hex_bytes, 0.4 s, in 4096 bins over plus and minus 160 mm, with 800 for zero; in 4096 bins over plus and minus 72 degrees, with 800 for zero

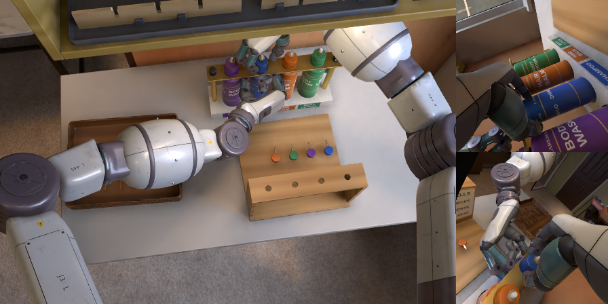R 86 969 590, 0 100 0, -90 0 -44, 36, tips 21 29 153, 30 85 154, 6 85 154. L 83 1030 585, -12 26 96, -99 0 -13, 27, tips 22 -26 153, 22 -91 154, 8 -55 79. Base. Camera 1195, 0 94 34, 100 0 0

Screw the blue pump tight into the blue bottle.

80180880C8008008B1C268028208018008118028007E5802800800800800800800E5B800800800800800800800800800800800800
